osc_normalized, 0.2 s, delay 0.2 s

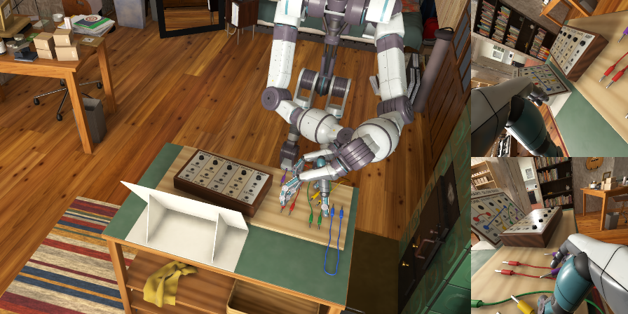R 639 103 838, 67 0 -74, -1 -100 -1, 41, tips 22 16 149, 22 100 150, 8 54 93. L 931 153 1006, 51 1 -86, -2 100 0, 119, tips 21 14 152, 30 -130 154, 6 -130 154. Base. Camera 1919 257 2044, -71 -26 -66, -38 92 4

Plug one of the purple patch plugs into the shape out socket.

[-0.025, -0.026, 0.003, 0.000, 0.000, 0.000, 0.65, 0.004, 0.044, -0.002, 0.006, -0.045, -0.003, 0.000, 0.000, 0.000, 0.000, 0.000, 0.000, 0.000, 0.000, 0.000, -1.00, 0.000, 0.000, 0.000, 0.000, 0.000, 0.000, 0.000, 0.000, 0.000, 0.000, 0.000, 0.000]
